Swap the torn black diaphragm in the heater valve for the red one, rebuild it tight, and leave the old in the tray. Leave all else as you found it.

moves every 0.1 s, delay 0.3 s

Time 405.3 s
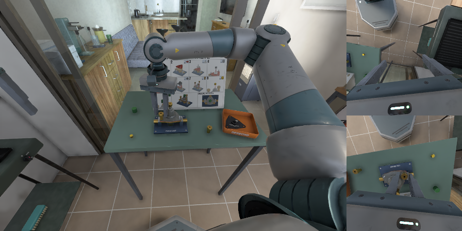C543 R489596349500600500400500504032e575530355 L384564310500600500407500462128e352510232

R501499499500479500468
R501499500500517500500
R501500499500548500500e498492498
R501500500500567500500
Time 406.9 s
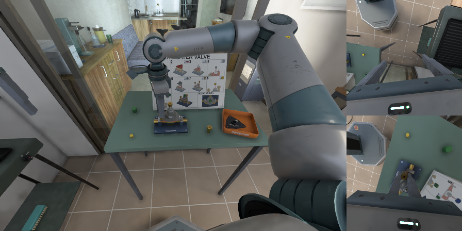C543 R489596350500600500492500600022e574521352 L384564310500600500407500462128e353510232

R502500499500579500500e496482493
R502500499500580500500
R501500499500582501500
R501500499500583501500e495479491
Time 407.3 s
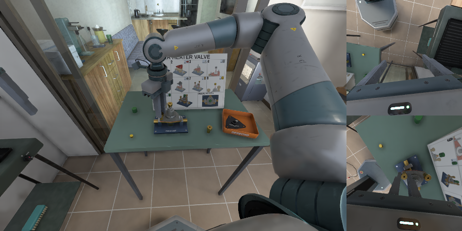C543 R489596350500600500570500572022e574515350 L384564310500600500407500462128e352510232

R501500499500583501500
R501500498500583501500
R501500498500584501500e492476488
R501500499500573501500
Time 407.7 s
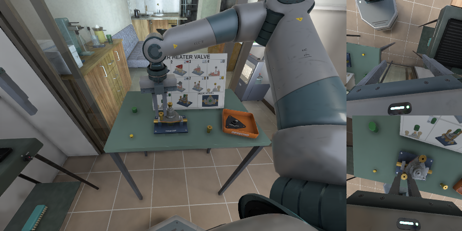C543 R489596350500600500600500493022e572508347 L384564310500600500407500462128e352510232

R501500499500549500500
hold
R501500499500510500500
hold
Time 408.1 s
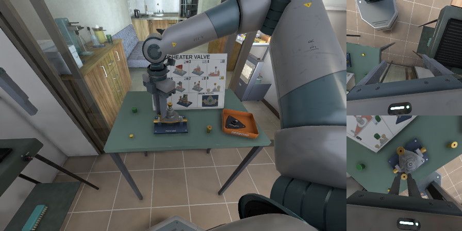C543 R489596350500600500560500420022e570502344 L384564310500600500407500462128e352510232

hold
hold
hold
R501500499500478500510
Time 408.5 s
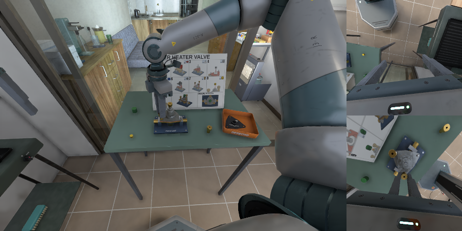C543 R490596350500600500548500412022e570501343 L384564310500600500407500462128e352510232

R501500499500456500500
R501500499500438500500
R501499500500431500500e505521511
R501499499500428500500
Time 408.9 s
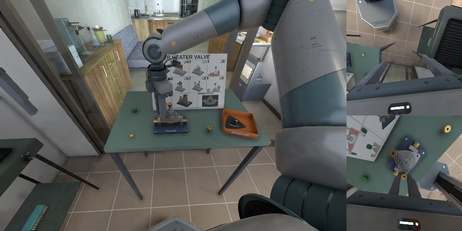C543 R490596350500600500562500422032e570503344 L384564310500600500407500462128e352510232

R500499499500427500500
R500499499500427501500
R501500499500427501500e504520509
R501499500500427501500
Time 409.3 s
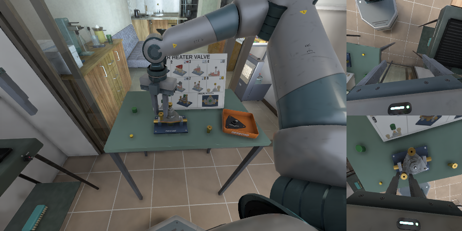C543 R490596350500600500599500485032e572509347 L384564310500600500407500462128e352510232

R501499499501431500500
R501499499501449500500
R501500500500473500468
R501500499500505500500
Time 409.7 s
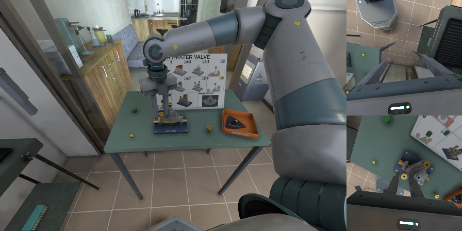C543 R489597349500600500581500559032e574515350 L384564310500600500407500462128e352510232

R501500499500531500500e497493497
R501500499500547500500
R501500499500555500500
R501500499500557500500
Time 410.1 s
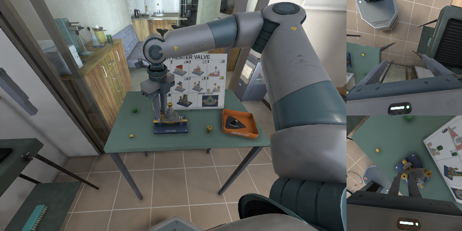C543 R489596350500600500573500568023e574516350 L384564310500600500407500462128e352510232

R501500499500558500500e496485494
R501500500500558501500
R501500500500556501500
R501499500500541501500
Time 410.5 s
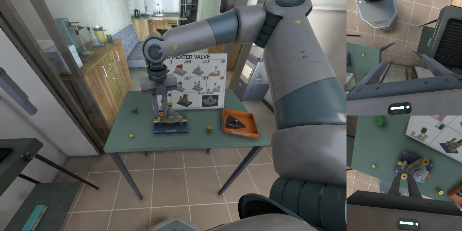C543 R489596350500600500599500516023e573512349 L384564310500600500407500462128e352510232

R501499500500524501500
hold
R501499500500504501500
hold
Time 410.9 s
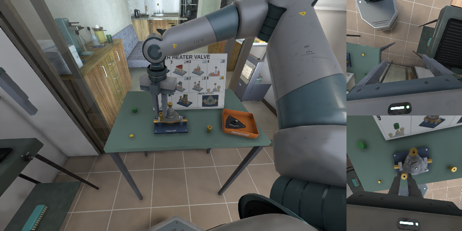C543 R489596350500600500595500467023e572508347 L384564310500600500407500462128e352510232

hold
R501499499500516501500
R501499499500529501500e497491496
R501499499500529500500
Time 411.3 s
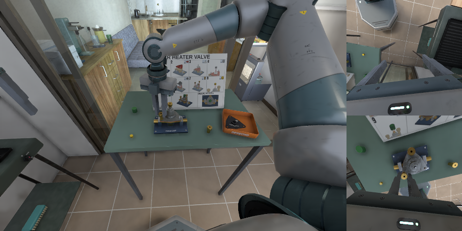C543 R489596350500600500594500465023e572508347 L384564310500600500407500462128e352510232

R501499499500520500500
hold
hold
hold
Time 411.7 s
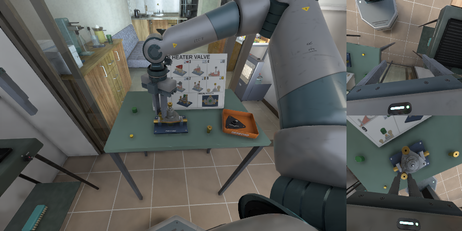C543 R489597350500600500582500442023e571505346 L384564310500600500407500462128e352510232

hold
R501499500500516500500
R501499500500529500500
R501499500500529500500
R501499499501519500500
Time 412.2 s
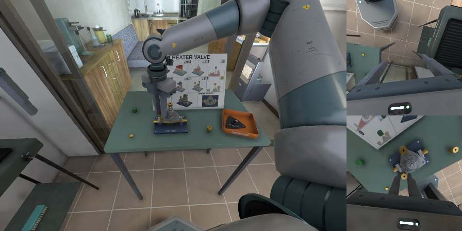C543 R489596349500600500580500439022e571505345 L384564310500600500407500462128e352510232

hold
hold
hold
hold
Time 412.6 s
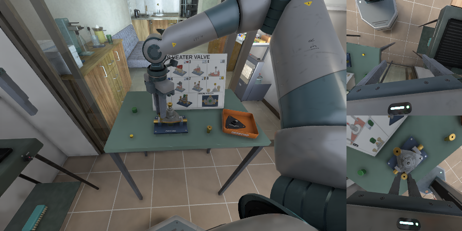C543 R489597350500600500562500421022e570503344 L384564310500600500407500462128e352510232

R501499499500502500510
hold
hold
hold
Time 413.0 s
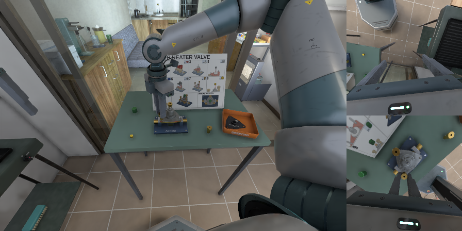C543 R489597349500600500561500420030e570503344 L384564310500600500407500462128e352510232

R501498500500498501500
R501491500500487501500
R502483499500473500500
R508476499500454500500
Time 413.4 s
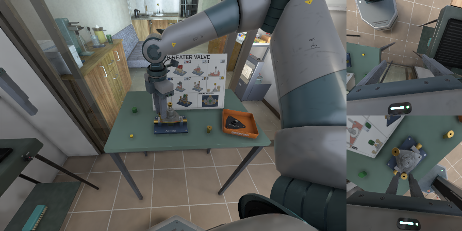C543 R489596350500600500560500420032e570503344 L384564310500600500407500462128e352510232

R516474498500439500505e521509501
R533480496500429500500e537516501
R548490495500424500500e551523499
R561501494500423500500e562532498
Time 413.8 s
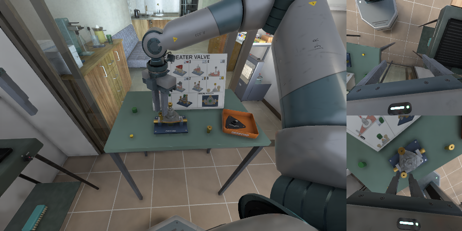C543 R491591349500600500586500449036e574504344 L384564310500600500407500462128e352510232

R567510493500422500500e566538495
R568516493500423500500e567539491
R566520492500424500500e565546489
R563522493500426500500e562561490
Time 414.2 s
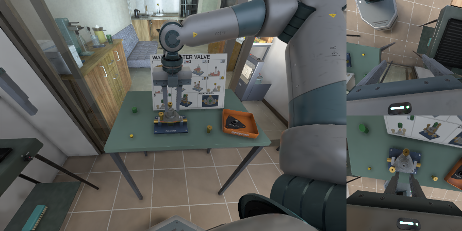C543 R507589348500600500596500527037e592512343 L384564310500600500407500462128e352510232

R562524493500427499500e558567488
R559525494501429499500
R555524495501429499500
R547522495501428499500
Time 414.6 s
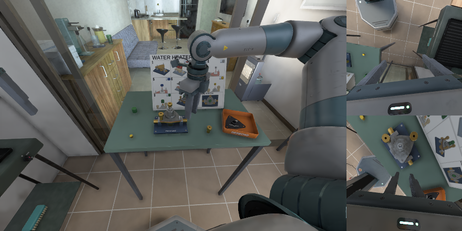C543 R527596346499600500547501589037e612529340 L384564310500600500407500462128e352510232

R537519495500427499500e532524479
R525516496500431499500e519516486
R514513497500439499500e511509492
R506510498500455499500
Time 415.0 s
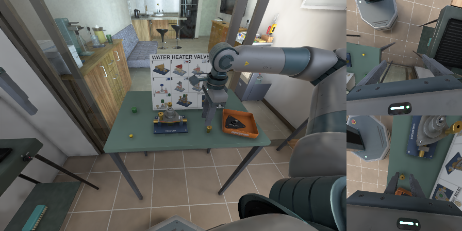C543 R542603345499600501472499596037e626542333 L384564310500600500407500462128e352510232

R502507499500473500500
R500504499500487500500
hold
hold
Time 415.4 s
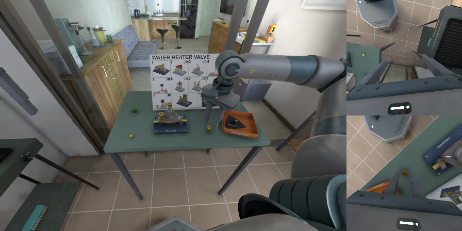C543 R546607344500600500426500567037e629544330 L384564310500600500407500462128e352510232

hold
hold
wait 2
R499499499
hold
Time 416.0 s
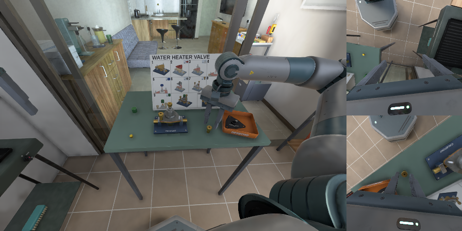C543 R546608344500600500423500564037e629545330 L384564310500600500407500462128e352510232

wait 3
R500505499
R500511499
R500515499
R500514499
R500510499
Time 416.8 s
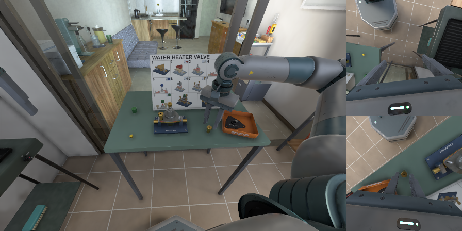C543 R545608344500600500423500564037e629545331 L384564310500600500407500462128e352510232

hold
hold
R500500499
R500499499500500500463
